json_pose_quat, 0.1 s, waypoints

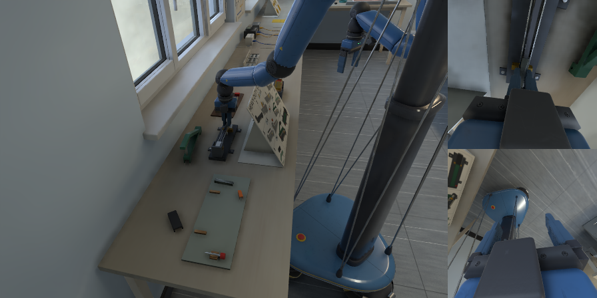R 260 -240 1011, 0 0 -100, 0 -100 0, 94. L 512 261 805, 0 0 -100, 77 64 0, 12. Base. Camera -397 892 1501, 66 -44 -61, -59 -81 -6
{"right": {"position": [0.260, -0.240, 1.011], "rotation": [0.000, 1.000, 0.000, 0.000], "gripper": 0.094}, "left": {"position": [0.512, 0.261, 0.805], "rotation": [0.001, 0.422, 0.906, -0.001], "gripper": 0.012}, "base": [0.000, 0.000, 0.000]}

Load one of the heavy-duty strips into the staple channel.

{"left": {"position": [0.512, 0.261, 0.806], "rotation": [0.002, 0.422, 0.906, -0.001], "gripper": 0.021}}
